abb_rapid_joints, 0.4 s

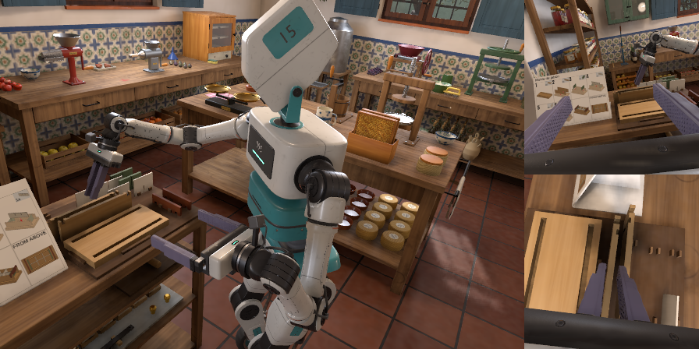R joints 56 38 -35 78 -118 86 -14, 634 -279 144, 37 26 -89, 57 -82 0, 18. L joints 12 23 40 124 -80 93 -33, 420 257 349, 56 -82 -9, -82 -57 -2, 128. Torso joints 377. Base. Camera 539 938 853, -36 -81 -46, -93 35 10
T_ROB_R: MoveAbsJ [55.5,38.3,-34.8,77.9,-118.3,85.9,-14.3], vmax, fine, tool0;
T_ROB_R: g_MoveTo 18.2;
T_ROB_L: MoveAbsJ [12.4,22.6,40.2,124.2,-79.8,92.6,-33.4], vmax, fine, tool0;
T_ROB_L: g_MoveTo 128.0;
Set_torso [377.0];
Set_base [0.0,0.0,0.0];

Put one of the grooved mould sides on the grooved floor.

T_ROB_R: MoveAbsJ [51.3,38.0,-35.8,76.5,-119.4,80.5,-15.9], vmax, fine, tool0;
